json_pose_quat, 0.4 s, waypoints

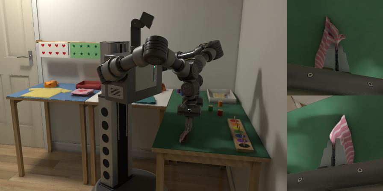R 486 -131 837, 0 0 -100, -93 -36 0, 4. L 426 29 838, 0 0 -100, 93 36 0, 2. Base. Camera 1052 -1286 1332, -57 78 -25, 81 59 1
{"right": {"position": [0.486, -0.131, 0.837], "rotation": [0.001, 0.826, -0.564, 0.000], "gripper": 0.004}, "left": {"position": [0.426, 0.029, 0.838], "rotation": [0.001, -0.566, -0.825, 0.001], "gripper": 0.002}, "base": [0.000, 0.000, 0.000]}

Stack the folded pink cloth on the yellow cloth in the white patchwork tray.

{"right": {"position": [0.491, -0.112, 0.905], "rotation": [-0.003, 0.814, -0.581, -0.002], "gripper": 0.006}, "left": {"position": [0.439, 0.045, 0.905], "rotation": [0.002, -0.573, -0.819, -0.003], "gripper": 0.000}}
